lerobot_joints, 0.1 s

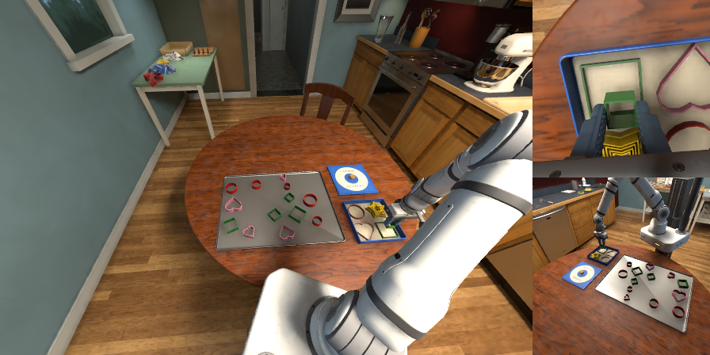R joints 25 39 111 1 30 -48, 511 -212 822, 0 1 -100, -37 93 1, 29. Torso joints 488. Base. Camera -2 175 1517, 62 22 -75, 33 -94 0
{"j1.pos": 25.3, "j2.pos": 38.8, "j3.pos": 111.1, "j4.pos": 0.6, "j5.pos": 30.2, "j6.pos": -47.7, "grip.pos": 27, "t1.pos": 488.1, "forward.pos": 0.0, "left.pos": 0.0, "turn_left.pos": 0.0}

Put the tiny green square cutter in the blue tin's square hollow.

{"j1.pos": 26.1, "j2.pos": 39.1, "j3.pos": 110.8, "j4.pos": -0.1, "j5.pos": 29.9, "j6.pos": -49.4, "grip.pos": 23, "t1.pos": 488.1, "forward.pos": 0.2, "left.pos": 0.0, "turn_left.pos": 0.0}
